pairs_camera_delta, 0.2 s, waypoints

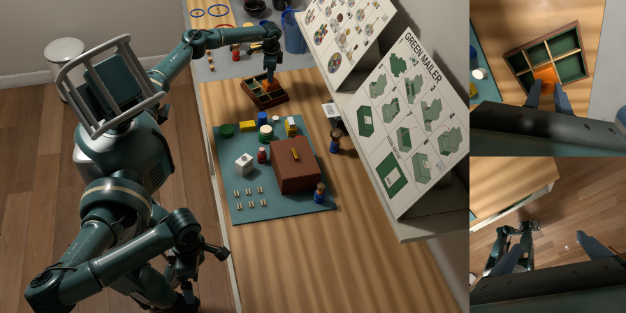R -102 291 1276, 4 69 73, -4 73 -68, 110. L 142 -316 2089, 4 68 73, 15 -73 67, 25. Base. Camera 2242, -4 -69 -73

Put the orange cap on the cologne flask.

R: position x=+1 y=+0 z=+0 | L: position x=+0 y=+2 z=+1 rotation rx=+1.3 ry=+32.6 rz=+34.9 grip=-25 | base forward=+0 left=+1 turn_left=+0.0
